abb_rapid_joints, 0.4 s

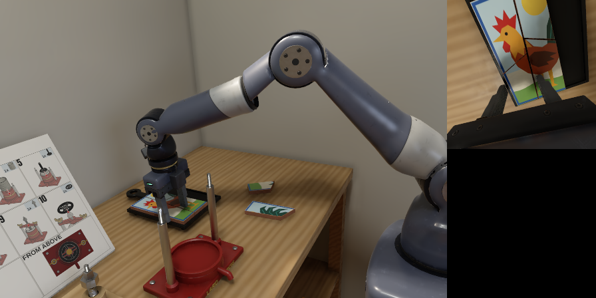R joints -20 56 53 -5 74 21, 617 188 39, 0 -9 -100, 2 -100 9, 58. Torso joints 471. Base. Camera 56 717 476, 56 -75 -35, -82 -57 -8
MoveAbsJ [-20.4,55.8,52.5,-5.1,73.6,20.5], vmax, fine, tool0;
g_MoveTo 58.2;
Set_torso [471.2];
Set_base [0.0,0.0,0.0];

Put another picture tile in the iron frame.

MoveAbsJ [-16.7,50.4,53.7,-4.2,77.1,37.1], vmax, fine, tool0;
g_MoveTo 69.2;
Set_base [0.1,-0.1,0.0];
